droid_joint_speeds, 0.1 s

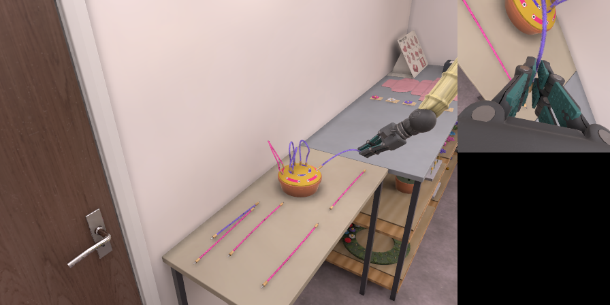R joints 137 61 2 132 -3 36 77, 629 -388 159, 73 12 -67, 54 -70 46, 7. Torso joints 744. Base. Camera 282 864 847, 56 -68 -48, -79 -61 -8

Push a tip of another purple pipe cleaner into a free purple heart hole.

[-0.64, 0.31, 0.56, 0.01, -1.06, 0.45, 1.15, 1.00, -0.002, 0.000, 0.000, 0.00]
